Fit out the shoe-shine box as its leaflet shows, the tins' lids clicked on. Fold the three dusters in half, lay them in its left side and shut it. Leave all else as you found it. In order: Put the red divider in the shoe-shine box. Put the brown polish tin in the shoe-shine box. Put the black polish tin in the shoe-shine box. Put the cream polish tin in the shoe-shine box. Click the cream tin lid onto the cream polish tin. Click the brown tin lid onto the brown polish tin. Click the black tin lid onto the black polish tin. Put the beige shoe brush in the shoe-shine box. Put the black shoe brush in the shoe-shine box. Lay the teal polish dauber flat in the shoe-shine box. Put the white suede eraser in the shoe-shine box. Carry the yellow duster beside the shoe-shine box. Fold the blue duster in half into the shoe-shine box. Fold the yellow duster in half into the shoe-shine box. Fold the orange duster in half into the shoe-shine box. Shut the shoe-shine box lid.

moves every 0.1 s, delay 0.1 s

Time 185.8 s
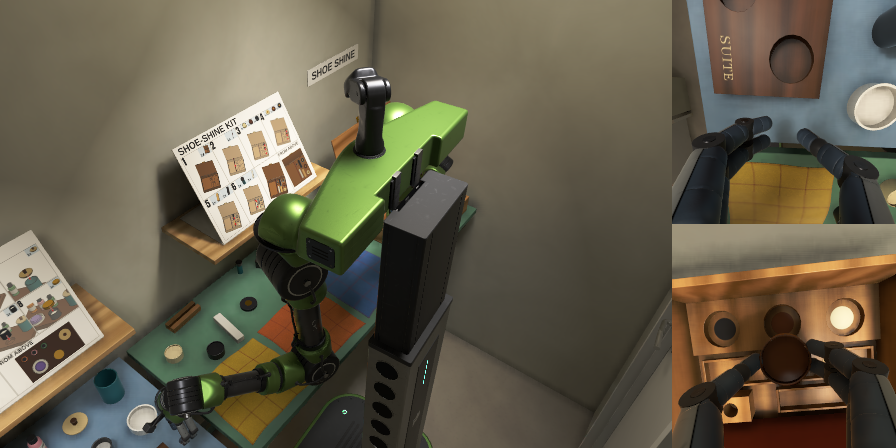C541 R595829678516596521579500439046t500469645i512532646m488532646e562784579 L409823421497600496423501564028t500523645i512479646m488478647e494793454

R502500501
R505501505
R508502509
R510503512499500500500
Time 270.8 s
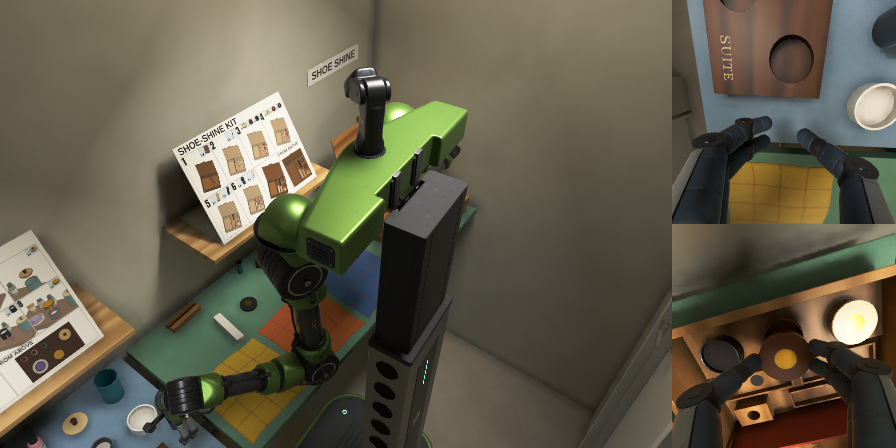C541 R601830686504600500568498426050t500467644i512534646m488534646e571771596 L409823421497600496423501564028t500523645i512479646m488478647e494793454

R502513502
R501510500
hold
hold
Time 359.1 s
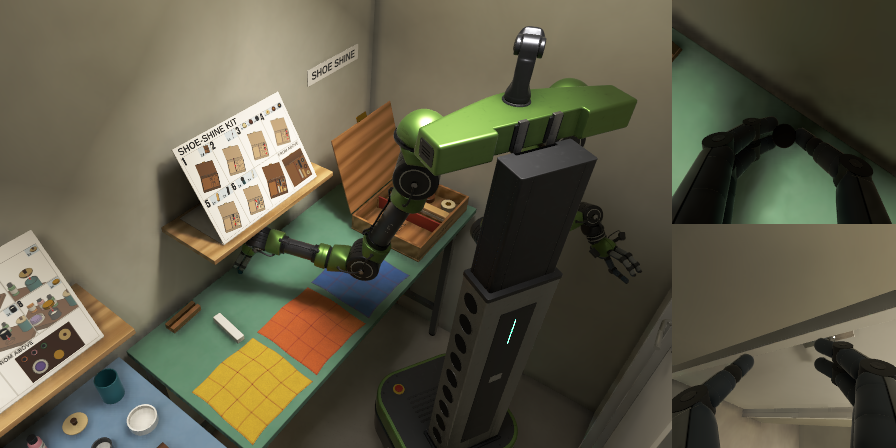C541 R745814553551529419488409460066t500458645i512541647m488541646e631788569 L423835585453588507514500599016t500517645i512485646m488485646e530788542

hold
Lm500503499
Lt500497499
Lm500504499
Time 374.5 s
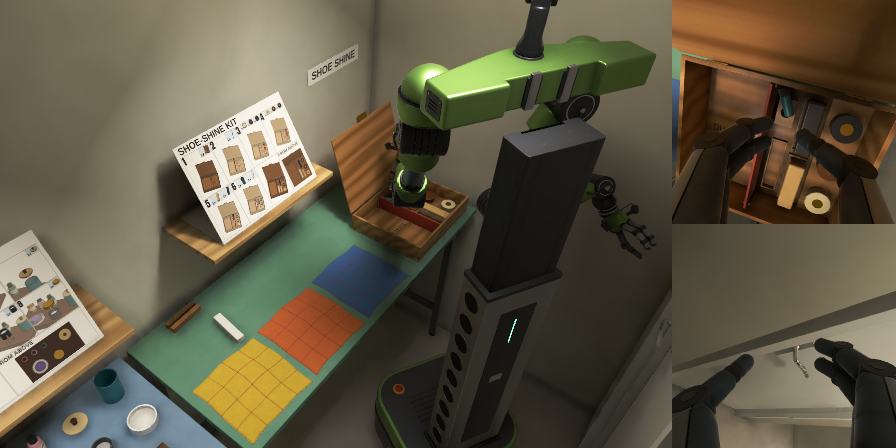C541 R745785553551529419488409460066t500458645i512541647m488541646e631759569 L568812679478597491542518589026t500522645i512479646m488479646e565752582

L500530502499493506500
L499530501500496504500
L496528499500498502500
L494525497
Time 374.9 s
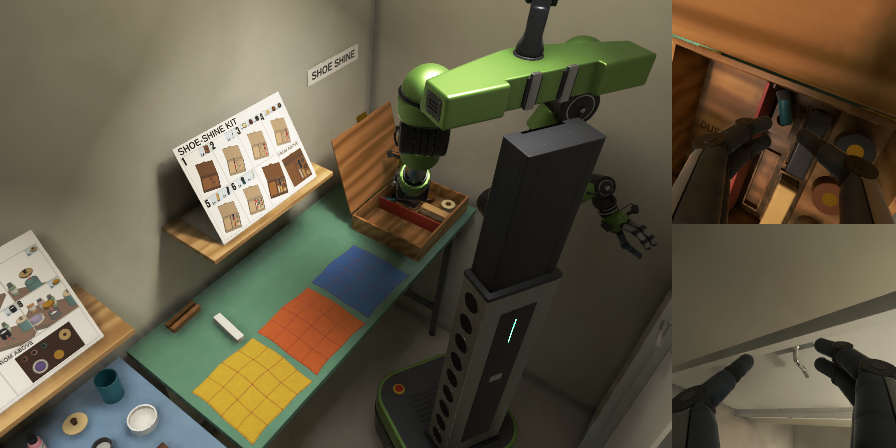C541 R745785553551529419488409460066t500458645i512541647m488541646e631759569 L567823680472595488533522592026t500522645i512479646m488479646e567749587

L493519496
L494514495
hold
L498503497
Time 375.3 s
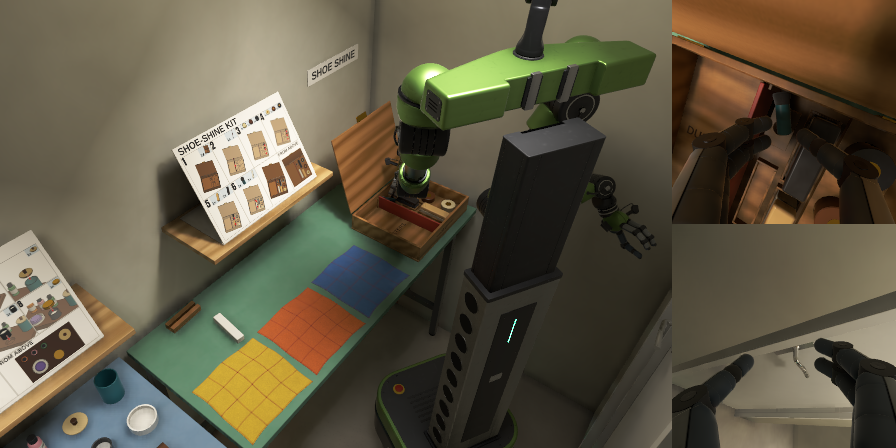C541 R745785553551529419488409460066t500458645i512541647m488541646e631759569 L566830679471595487533522592027t500522645i512479646m488479646e566748587

hold
hold
L498503498t500499500i500501500m500501500
L497507498t500495499i500503499m500504499
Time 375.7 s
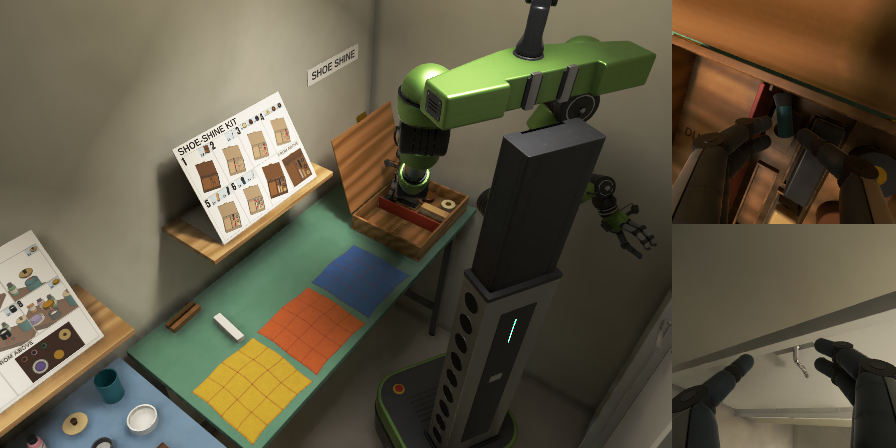C541 R745785553551529419488409460066t500458645i512541647m488541646e631759569 L565830679471595488533522592026t500522645i512479646m488479646e566748587

L496510497t500499500i500501500m500501500
L496510498t500497499i500503499m500503499
L496510498t500500501i500499500m500500501
L497508498t500501501i500500501m500499501
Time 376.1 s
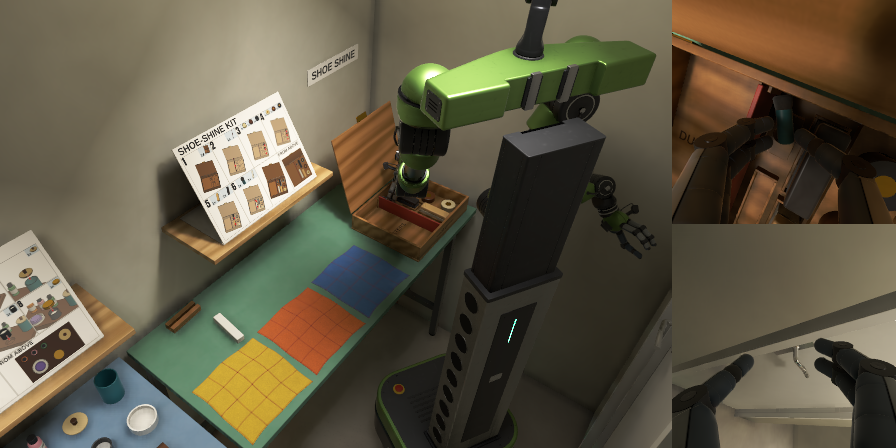C541 R745785553551529419488409460066t500458645i512541647m488541646e631759569 L564834678471595488533522592021t500519645i512481646m488482646e566748588

L497506498i500499501
L497507497m500499500
Li500500501
hold
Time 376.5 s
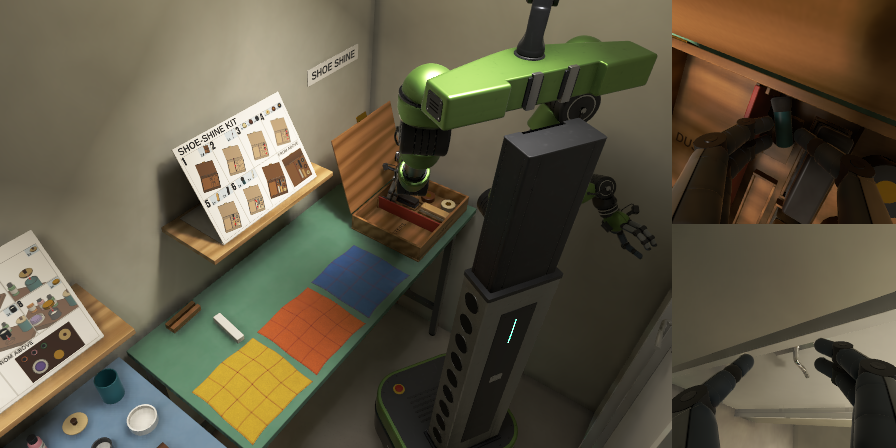C541 R745785553551529419488409460066t500458645i512541647m488541646e631759569 L564835679471595488532522592023t500520645i512480646m488480647e566747589

Lt500502500
hold
Lt500503501
L498505495t500504501i500497501
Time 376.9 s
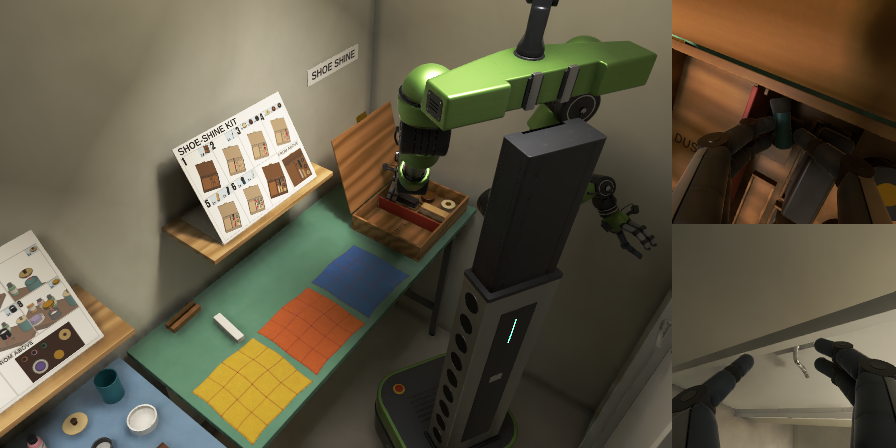C541 R745785553551529419488409460066t500458645i512541647m488541646e631759569 L564835679471595488533522592020t500519645i512484646m488480647e566747589

hold
Lt500505502i500495502
Lt500498501i500497501m500505500
Lt500497501i500498501
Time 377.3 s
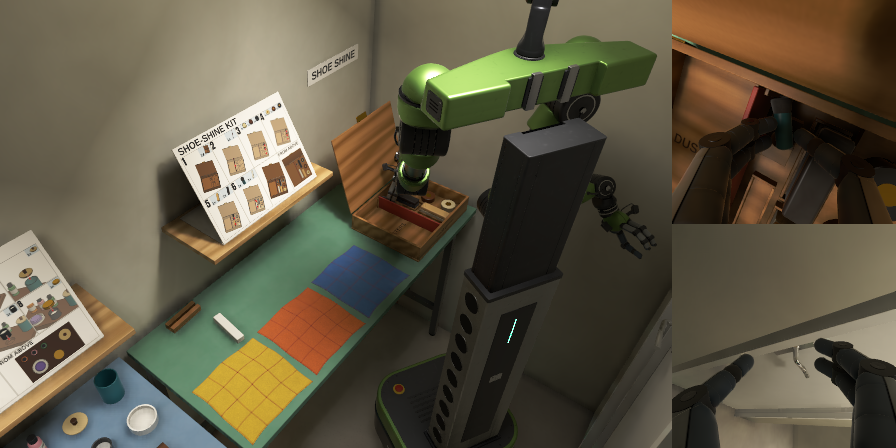C541 R745785553551529419488409460066t500458645i512541647m488541646e631759569 L564835679471595488533522592019t500519645i512484646m488481647e566747589

Lt500495500m500505500
Lt500497500m500505500
Lt500499500i500499501m500501500
Lt500496498i500502499m500503498
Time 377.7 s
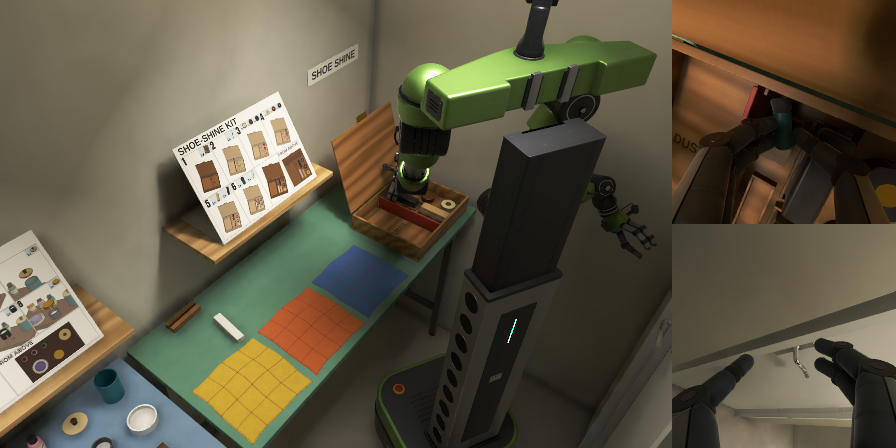C541 R745785553551529419488409460066t500458645i512541647m488541646e631759569 L564835679471595488533522592015t500517646i512485646m488485647e566747589

Lt500494498i500503499m500505498
hold
Lm500504499
L499503497t500494498
Lt500493497i500503499m500505498
hold
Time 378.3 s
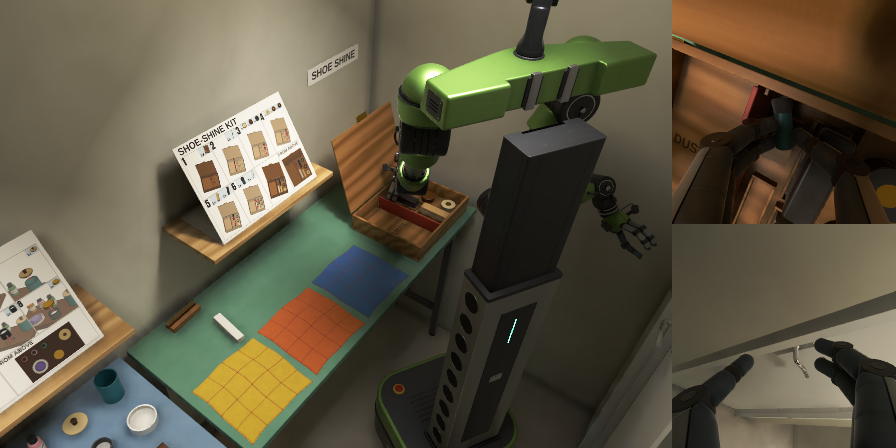C541 R745785553551529419488409460066t500458645i512541647m488541646e631759569 L564835679471595488533522592014t500516645i512485646m488485647e566747589

Lt500492497i500504499m500506498
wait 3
L499502497
L499500498
L500498498
L501497498
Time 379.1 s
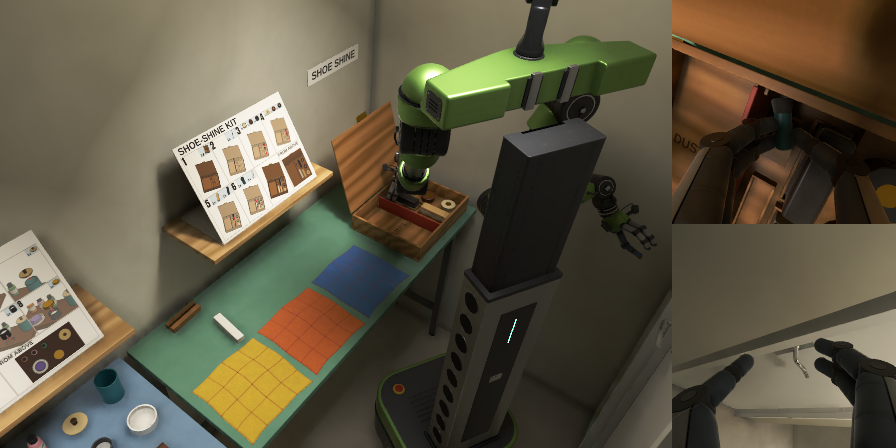C541 R745785553551529419488409460066t500458645i512541647m488541646e631759569 L564835679471595487533522592013t500515645i512485646m488485647e566747589

L501495498
L502493497i500505499m500507498
L502492496t500496499
L502491497t500500501i500502500m500504499
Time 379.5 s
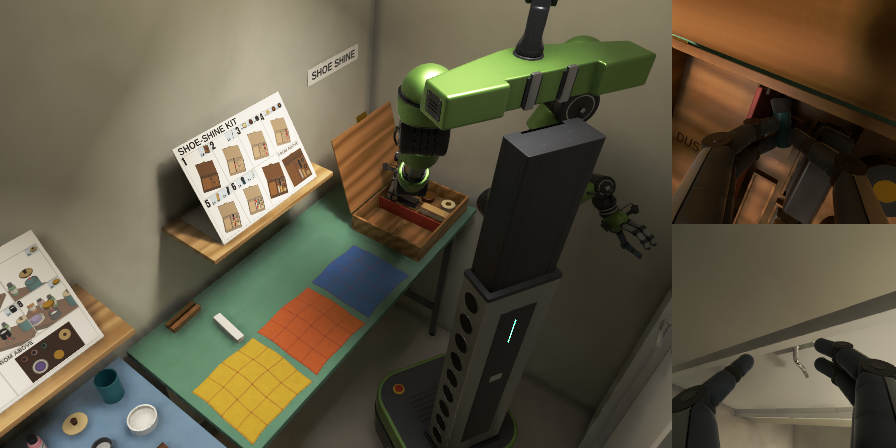C541 R745785553551529419488409460066t500458645i512541647m488541646e631759569 L564834678471595488533522592005t500510643i512488645m488488646e566748588

L501493497t500499500
Lt500498500i500501500m500501500
Lt500500502i500500502m500500502
Lt500499502i500502502m500502502
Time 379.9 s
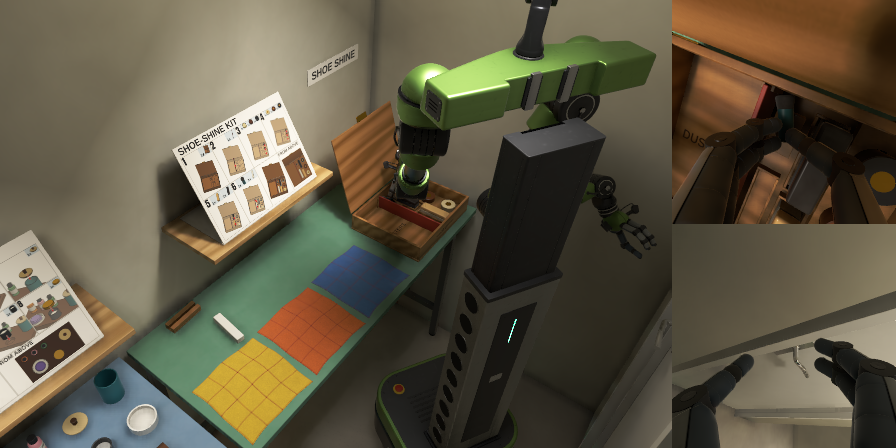C541 R745785553551529419488409460066t500458645i512541647m488541646e631759569 L565832678472595488533522592002t500509644i512490646m488491646e566749586

Lt500498502i500503501m500503501
Lt500496500i500505500m500505500
Lt500499499i500502499m500502499
Lt500495498i500504499m500504499
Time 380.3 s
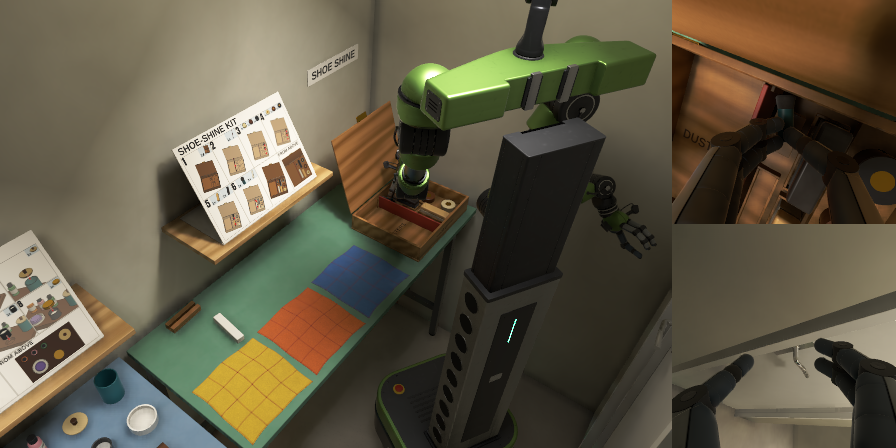C541 R745785553551529419488409460066t500458645i512541647m488541646e631759569 L565832678471595488533522592000t500507646i512493647m488494647e566749586

Lt500493497i500506498m500506498
L499499499t500493497i500506498m500506498
L497500499501499500500t500500499i500500499m500500499
L495500500501498501500t500510501i500491500m500491500
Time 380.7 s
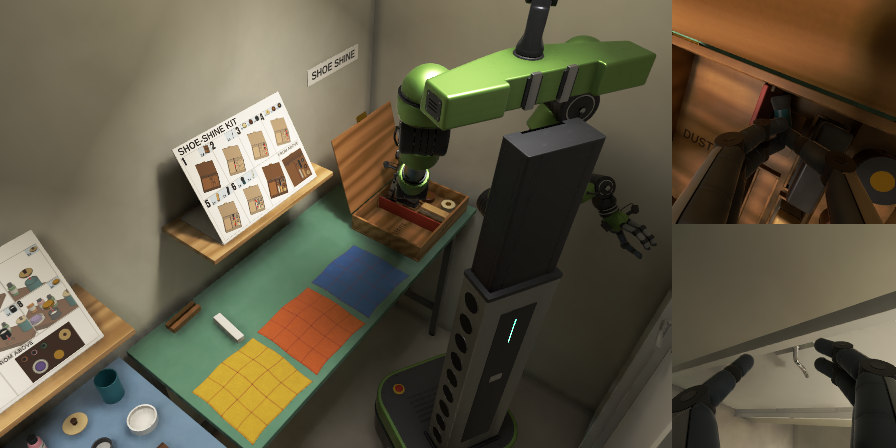C541 R745785553551529419488409460066t500458645i512541647m488541646e631759569 L565832678471595488533522592000t500504644i512496646m488496646e566749586

L494501500501497501500t500514502i500487501m500487501
L494502500501497501500t500514502
L496503500t500507501
L498504499m500497500
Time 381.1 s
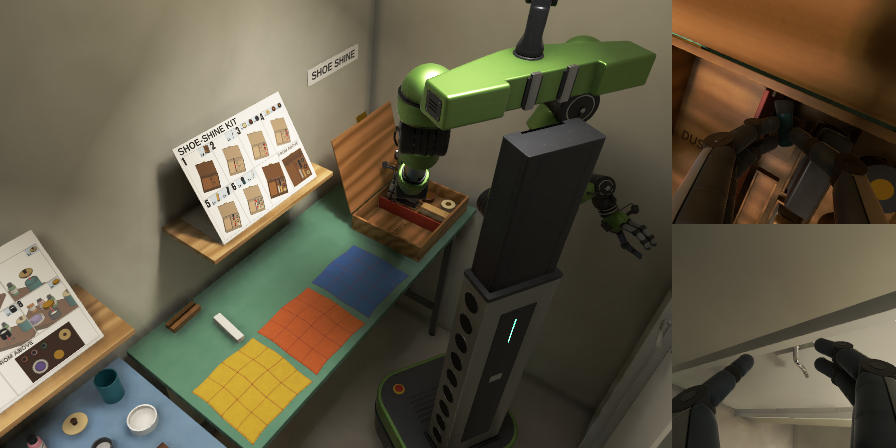C541 R745785553551529419488409460066t500458645i512541647m488541646e631759569 L563832678471595488530521593017t500518646i512484647m488484647e566749587

L499504499
L500504499
L500504498
L500504498
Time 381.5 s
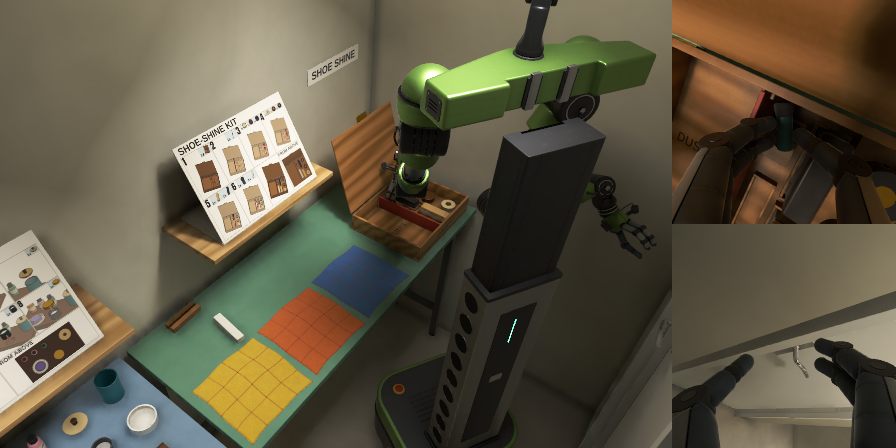C541 R745785553551529419488409460066t500458645i512541647m488541646e631759569 L562834679471595488529521593019t500519646i512483647m488483647e566748588

hold
hold
hold
Li500498501
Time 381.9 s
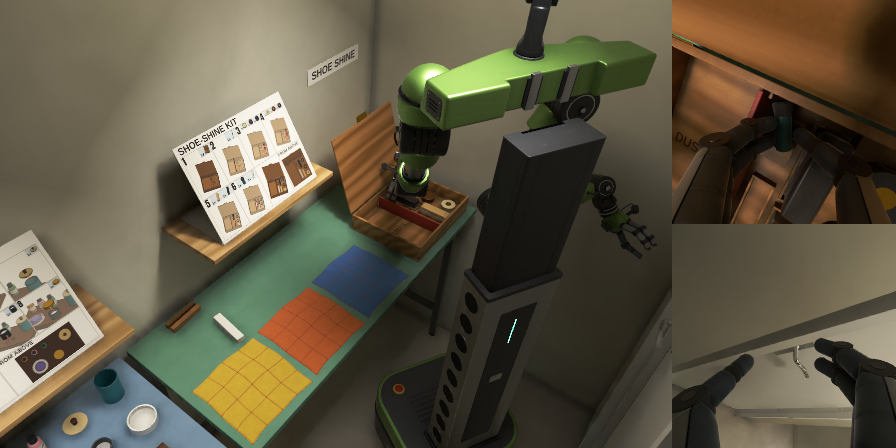C541 R745785553551529419488409460066t500458645i512541647m488541646e631759569 L563834679470595488529521593019t500519646i512483646m488483647e566748588

hold
hold
Li500498500
hold
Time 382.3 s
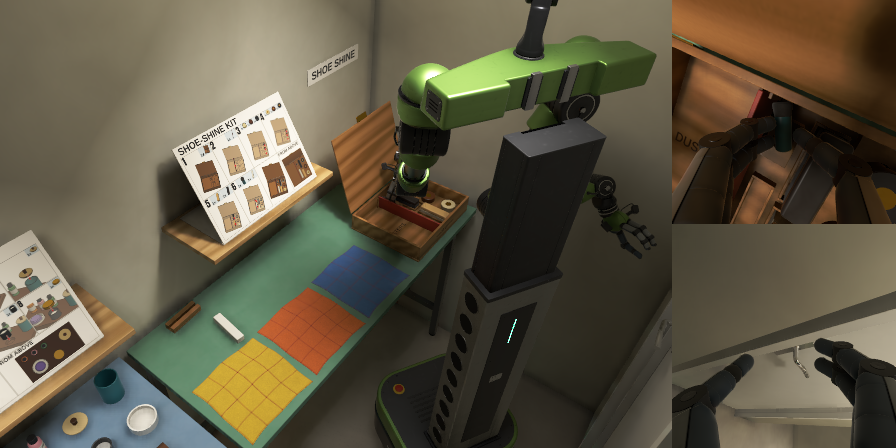C541 R745785553551529419488409460066t500458645i512541647m488541646e631759569 L563834679470595488529521593019t500519646i512483647m488483647e566748588

hold
hold
hold
hold
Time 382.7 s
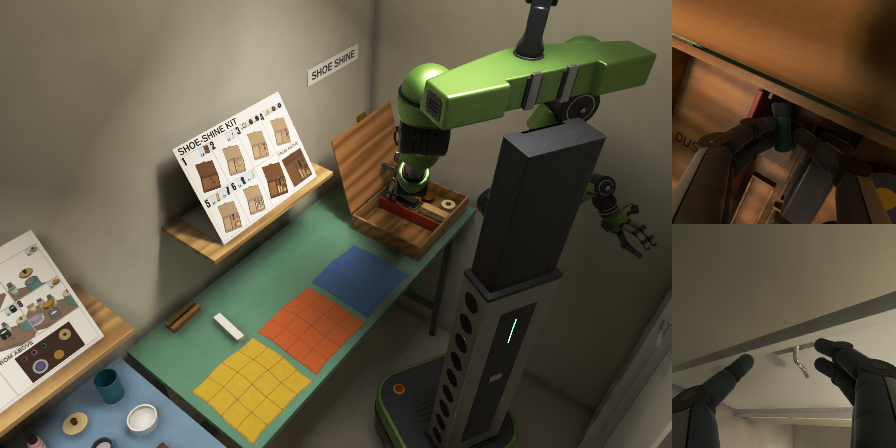C541 R745785553551529419488409460066t500458645i512541647m488541646e631759569 L563834679470595488529521593019t500519646i512483646m488483647e566748588

Lt500495500i500502501m500505500
Lt500494500i500504501
Lt500494500m500505500
Li500506500
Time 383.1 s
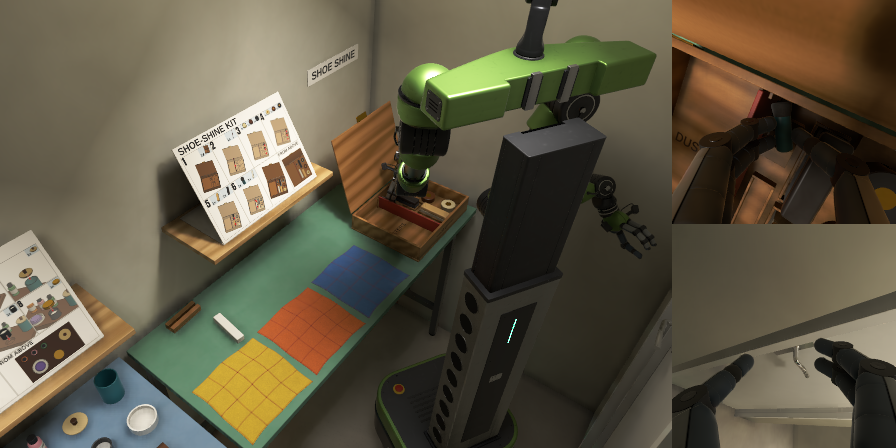C541 R745785553551529419488409460066t500458645i512541647m488541646e631759569 L563834679470595488529521593012t500515646i512485647m488486647e566748588

Lt500497499i500502499m500502499
Lt500494497i500504498m500505498
hold
L500501497501501498500
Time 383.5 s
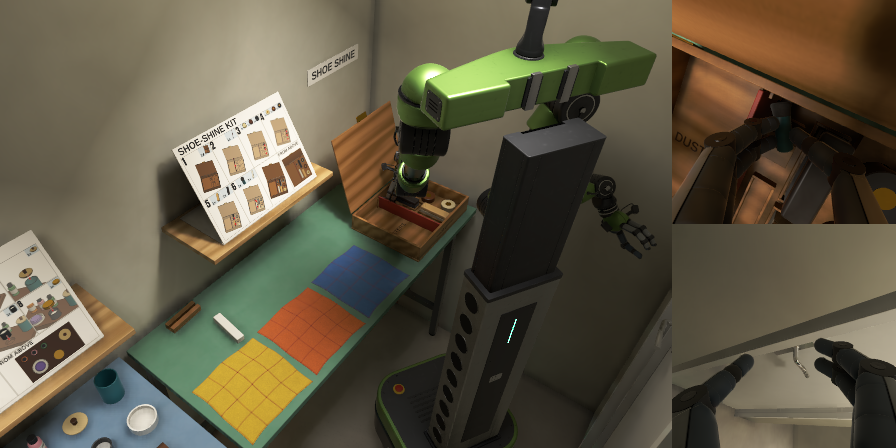C541 R745785553551529419488409460066t500458645i512541647m488541646e631759569 L563834679471595488529521593010t500513646i512486647m488486647e566748588

L502501497502503496500
L503501497503504495500
L503501497503504494500
L504501497503507494500
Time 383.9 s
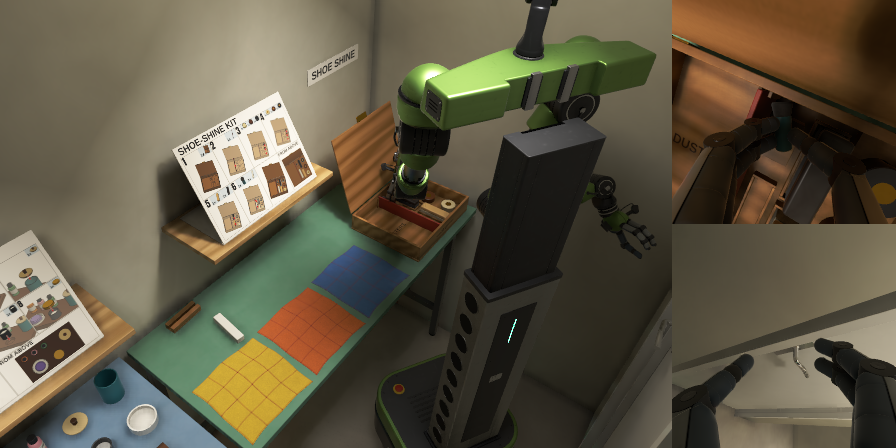C541 R745785553551529419488409460066t500458645i512541647m488541646e631759569 L563834679474596491533518593009t500512645i512487646m488486647e565750585

L504501497502510493500
L505501497502512493500
L505502497502513493500t500498500m500506498
L504502496501514495500
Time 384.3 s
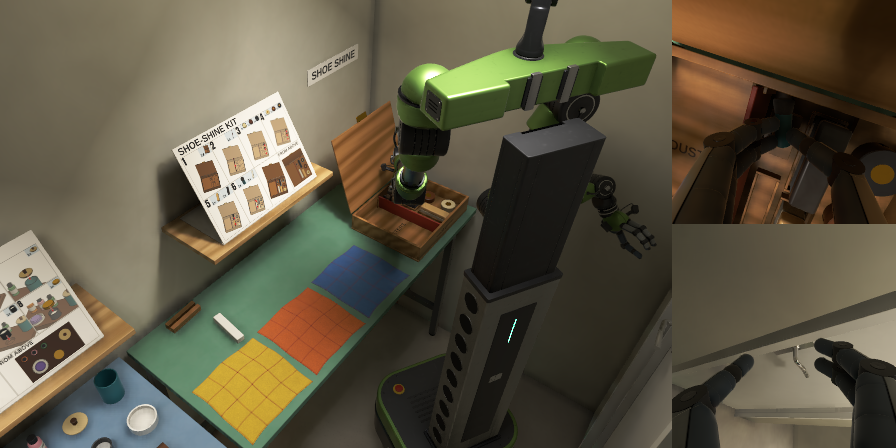C541 R745785553551529419488409460066t500458645i512541647m488541646e631759569 L565834678480598496544513589006t500510644i512487646m488487647e563752582

L504502496501515496500
L503502497500515497500
L503502497500515497500i500504499m500503500
L503502497500516498500
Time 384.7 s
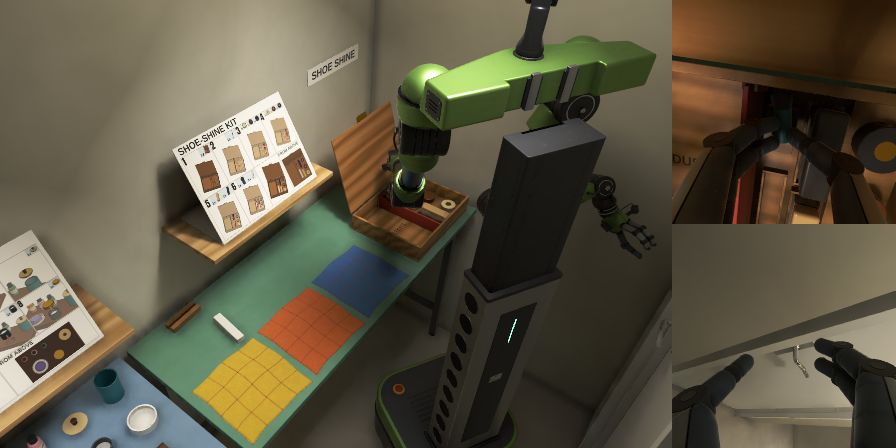C541 R745785553551529419488409460066t500458645i512541647m488541646e631759569 L566834678484599500559510580006t500511645i512486646m488489646e562753581

L504502497500516498500
L504502496499516499500
L503502496498517500500
L502502497497517501500
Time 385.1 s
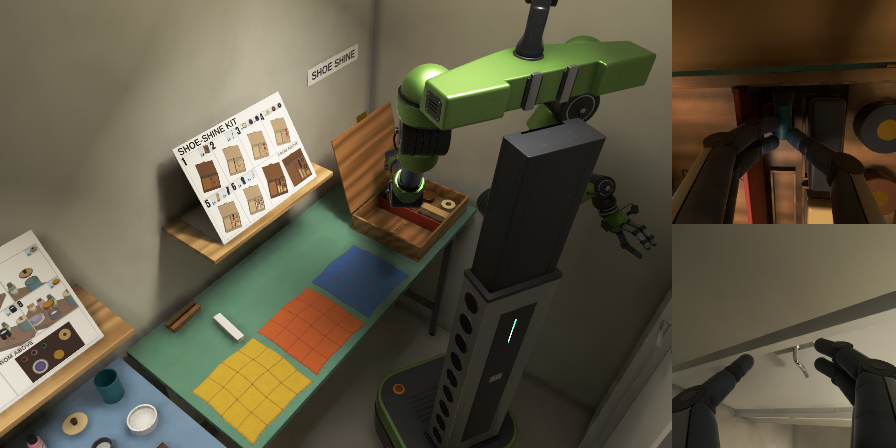C541 R745785553551529419488409460066t500458645i512541647m488541646e631759569 L567834677485599502572509568006t500511645i512487646m488488647e561752581

L502502497497517501500m500503498
L502501497497517501500m500501499
L502501496497516501500i500503499
L502501497498512500500m500499500
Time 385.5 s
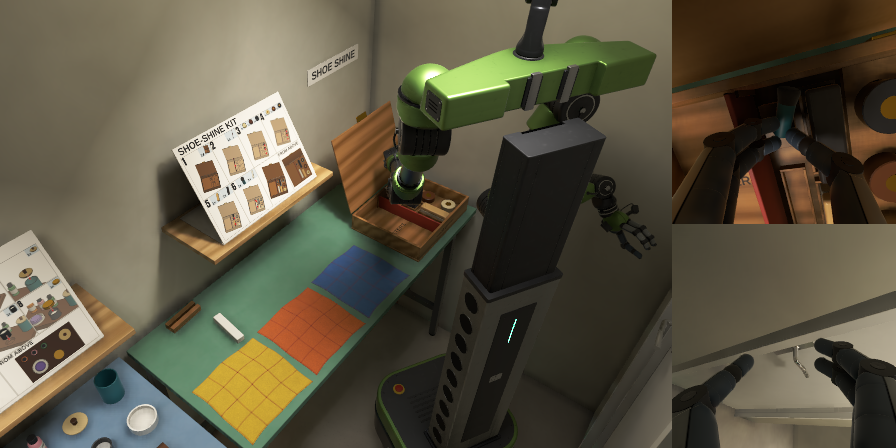C541 R745785553551529419488409460066t500458645i512541647m488541646e631759569 L567834677484599502584513552004t500510645i512487646m488491645e561751584

hold
hold
hold
hold
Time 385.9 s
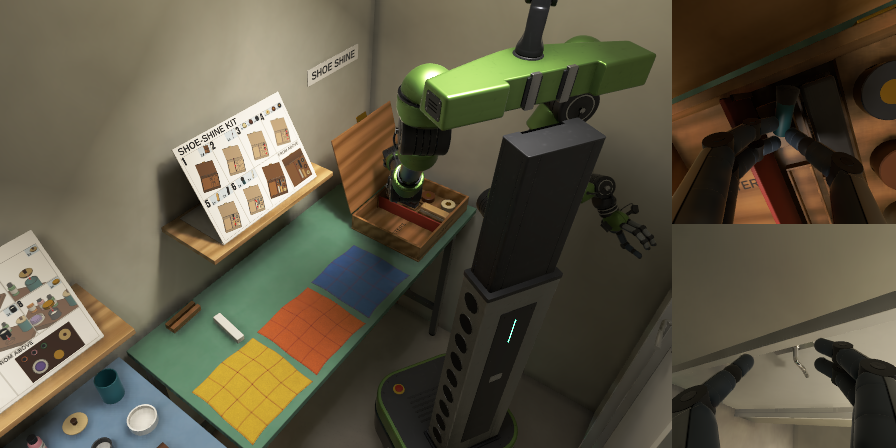C541 R745785553551529419488409460066t500458645i512541647m488541646e631759569 L568834676484599502588513546005t500510645i512486646m488490646e561750585

Li500502500
L500499499i500500501
L499499500500501500500t500502500i500498500m500498500
L498498502500502499500t500503500i500497500m500497500
L496499504501503499500t500505500i500496499m500496500
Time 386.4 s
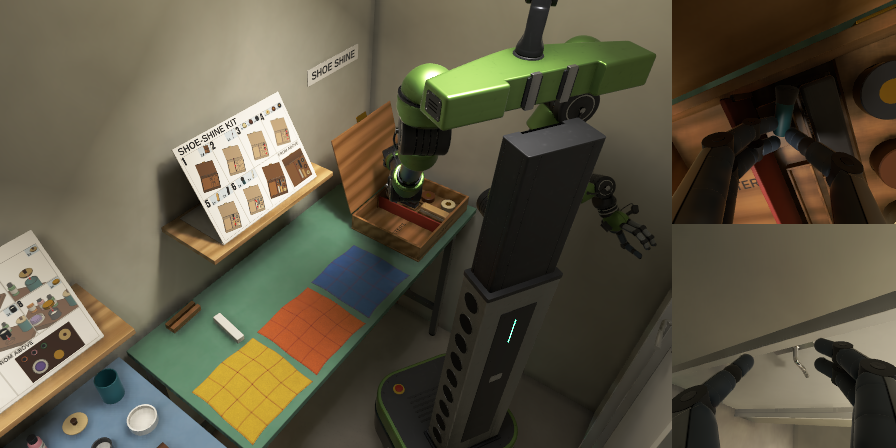C541 R745785553551529419488409460066t500458645i512541647m488541646e631759569 L567834677484599502589513544009t500512645i512484646m488488645e561750585

L494498506502504498500i500497500
L493499507502504498500t500504500i500499500m500497500
L493499507502504498500i500502500
L494500506i500502500
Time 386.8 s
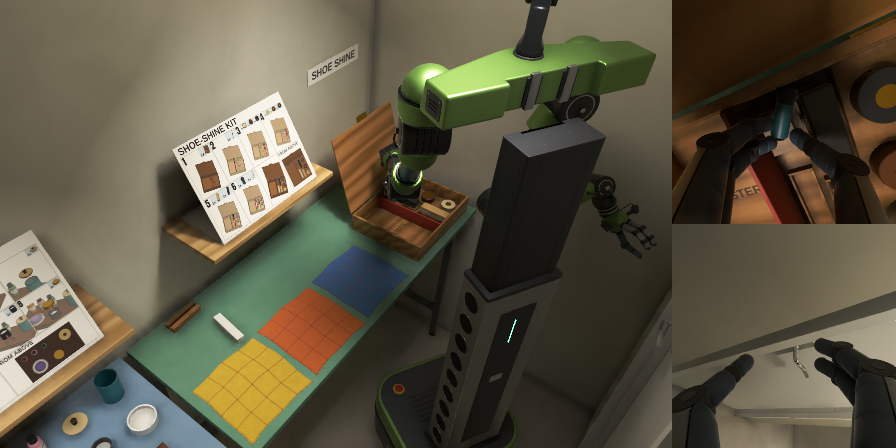C541 R745785553551529419488409460066t500458645i512541647m488541646e631759569 L566834679486599504591511541015t500516645i512482646m488485646e559749587

L495500506502502499500
L497502502t500501501m500499501
L499500501500501500500
hold
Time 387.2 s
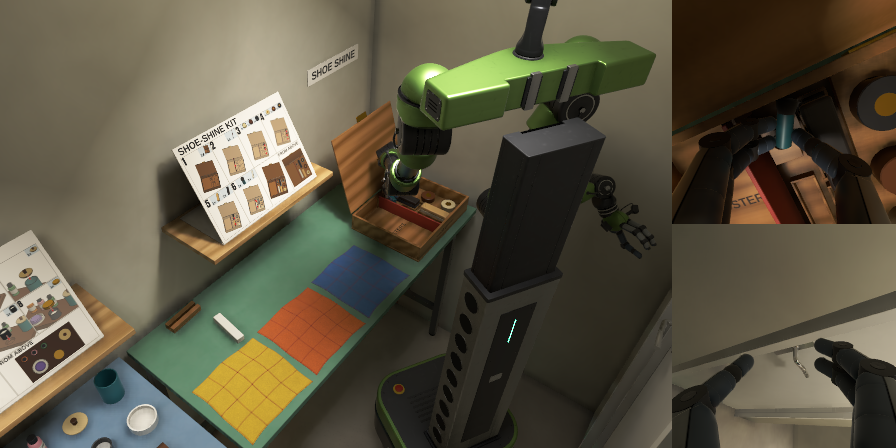C541 R745785553551529419488409460066t500458645i512541647m488541646e631759569 L564834681487599506591509540016t500517645i512484646m488484646e558747589

Lt500501500
hold
hold
hold
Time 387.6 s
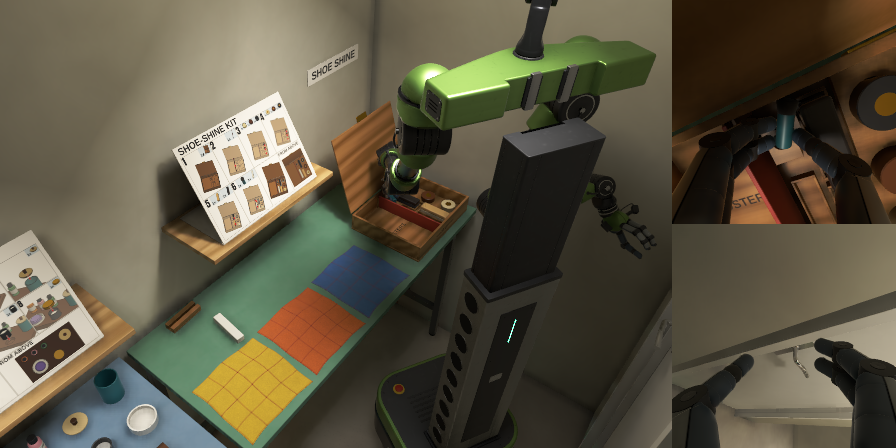C541 R745785553551529419488409460066t500458645i512541647m488541646e631759569 L565834681487599506591510539017t500517645i512484646m488484646e558747589

L499500498498503501500
L499500497495505503500
L499500497492508504500
L499501496490509504500t500502500i500498500m500498500
L498501497492508502500
